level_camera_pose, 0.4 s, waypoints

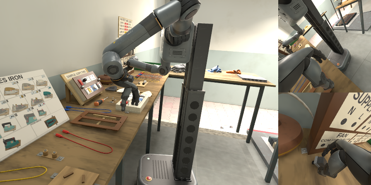R -130 423 1812, -12 98 -12, -51 4 86, 22, tips 17 20 124, 26 73 125, 6 44 75, -13 40 67. L -28 305 776, 0 100 0, -53 0 -85, 72, tips 17 -2 124, 28 -91 125, 6 -91 125, -13 -41 66. Base. Camera 463, 2 30 95, 100 -6 0
R467606703488598488449504586022t500500500i500500500m500500500r500500500 L493576444500600500447500415072t500500500i500500500m500500500r500500500 B500500500

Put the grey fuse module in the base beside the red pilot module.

R467606703488598488449504586009t500510500i500491500m500500499 L493576444500600501446501416073
